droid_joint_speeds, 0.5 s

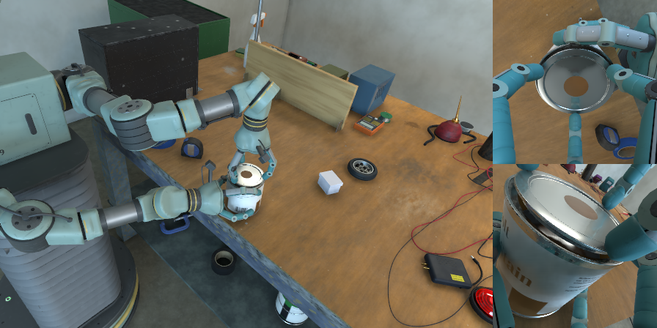R joints 71 -19 -87 54 28 -12 139, 563 404 66, 40 90 -17, 91 -40 0, 106, tips 0 -87 144, 36 32 148, -35 33 148. L joints 101 -11 81 75 37 128 158, 541 416 136, 0 0 -100, 0 -100 0, 84, tips 0 50 146, 43 -24 147, -44 -25 147. Torso joints 296. Camera 947 -125 722, -47 61 -64, 73 67 11

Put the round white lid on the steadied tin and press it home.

[0.01, -0.02, -0.02, -0.04, 0.01, 0.02, 0.00, 0.36, 0.000, 0.000, 0.000, 0.000, 0.000, 0.000, 0.000, 0.000, 0.000, -0.12, 0.01, -0.09, 0.02, 0.08, 0.08, -0.07, 0.51, 0.000, 0.000, 0.000, 0.000, 0.000, 0.000, 0.000, 0.000, 0.000, 0.000]
